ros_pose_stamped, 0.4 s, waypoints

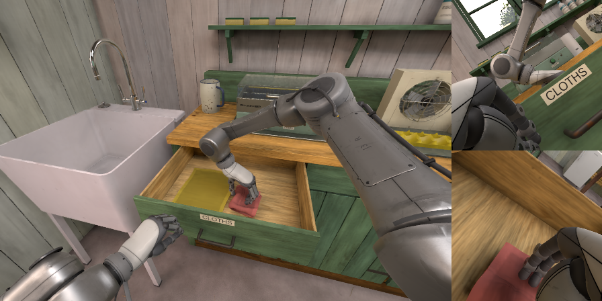R 611 -220 735, 3 5 -100, -59 -81 -6, 40, tips 14 22 134, 25 79 136, 7 79 135, -11 79 131. L 490 17 774, 49 -51 -71, -50 50 -71, 0, tips 17 -44 134, 25 -55 135, 7 -54 135, -11 -55 131. Camera 141 -24 1254, 81 -23 -54, -28 -96 0
right_pose: {position: {x: 0.6111, y: -0.2201, z: 0.7349}, orientation: {x: -0.950, y: 0.310, z: -0.008, w: 0.028}}
right_gripper: {position: 0.0404}
right_thumb: {thumb_x: 0.0139, thumb_y: 0.0222, thumb_z: 0.1341}
right_index: {index_x: 0.0250, index_y: 0.0790, index_z: 0.1357}
right_middle: {middle_x: 0.0068, middle_y: 0.0786, middle_z: 0.1348}
right_ring: {ring_x: -0.0112, ring_y: 0.0795, ring_z: 0.1314}
left_pose: {position: {x: 0.4896, y: 0.0175, z: 0.7742}, orientation: {x: -0.352, y: 0.854, z: -0.355, w: 0.143}}
left_gripper: {position: 0.0000}
left_thumb: {thumb_x: 0.0175, thumb_y: -0.0441, thumb_z: 0.1342}
left_index: {index_x: 0.0246, index_y: -0.0552, index_z: 0.1353}
left_middle: {middle_x: 0.0066, middle_y: -0.0541, middle_z: 0.1352}
left_ring: {ring_x: -0.0113, ring_y: -0.0553, ring_z: 0.1312}

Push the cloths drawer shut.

right_pose: {position: {x: 0.6110, y: -0.2199, z: 0.7369}, orientation: {x: -0.950, y: 0.310, z: -0.008, w: 0.028}}
right_thumb: {thumb_x: 0.0140, thumb_y: 0.0220, thumb_z: 0.1340}
right_index: {index_x: 0.0250, index_y: 0.0782, index_z: 0.1356}
right_middle: {middle_x: 0.0067, middle_y: 0.0784, middle_z: 0.1354}
right_ring: {ring_x: -0.0112, ring_y: 0.0797, ring_z: 0.1317}
left_pose: {position: {x: 0.4895, y: 0.0174, z: 0.7742}, orientation: {x: -0.352, y: 0.854, z: -0.355, w: 0.143}}
left_thumb: {thumb_x: 0.0185, thumb_y: -0.0473, thumb_z: 0.1332}
left_index: {index_x: 0.0238, index_y: -0.0519, index_z: 0.1344}
left_middle: {middle_x: 0.0066, middle_y: -0.0535, middle_z: 0.1349}
